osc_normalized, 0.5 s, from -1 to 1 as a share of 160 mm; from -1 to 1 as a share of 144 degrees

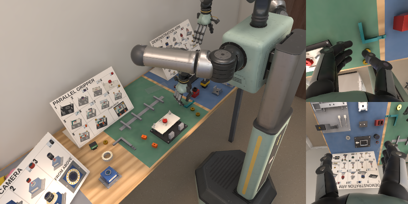R 447 -188 343, 0 0 -100, 0 100 0, 126, tips 0 -75 145, 23 74 147, 0 74 147, -23 74 147. L 360 122 77, 0 1 -100, -35 -94 -1, 23, tips 0 22 145, 23 -20 147, 0 -19 146, -23 -20 146. Base. Camera -354 990 1098, 56 -49 -67, -71 -69 -9

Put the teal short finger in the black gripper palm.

[0.000, -0.002, 0.000, 0.000, 0.000, 0.000, -1.00, 0.000, 0.000, 0.000, 0.000, 0.000, 0.000, 0.000, 0.000, 0.000, 0.000, 0.000, 0.000, 0.007, -0.282, -0.074, 0.000, 0.003, -0.347, 0.63, 0.000, 0.000, 0.000, 0.000, 0.000, 0.000, 0.000, 0.000, 0.000, 0.000, 0.000, 0.000, 0.000, 0.000, 0.000]
